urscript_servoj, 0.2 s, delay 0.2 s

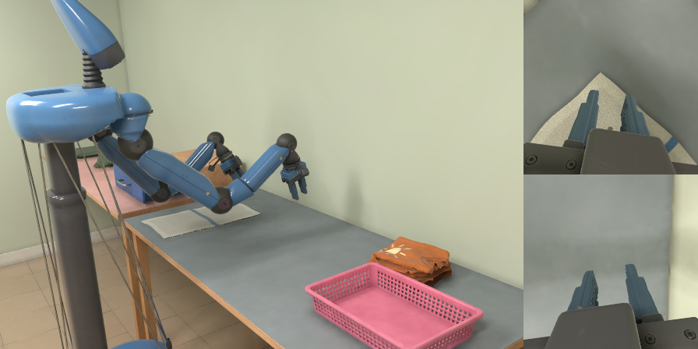R joints 10 42 87 11 -112 -100, 680 -281 165, 30 12 -95, 95 8 31, 36. L joints -9 30 102 20 -107 -37, 621 51 146, 32 -39 -86, -83 -56 -6, 30. Torso joints 586. Base. Camera -452 -1856 759, 51 82 -25, 84 -54 -6
servoj([0.1723, 0.7362, 1.5151, 0.1880, -1.9625, -1.7479]) # right
rq_move(158) # right
servoj([-0.1637, 0.5250, 1.7775, 0.3534, -1.8672, -0.6506]) # left
rq_move(174) # left
set_torso([0.586])
set_base([0.000, 0.000, 0.0000])

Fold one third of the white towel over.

servoj([0.0070, 0.7100, 1.5244, 0.1028, -1.9725, -1.6108]) # right
rq_move(169) # right
servoj([-0.0881, 0.5684, 1.6993, 0.3029, -1.9411, -0.8933]) # left
rq_move(182) # left
set_base([0.000, 0.000, 0.0002])
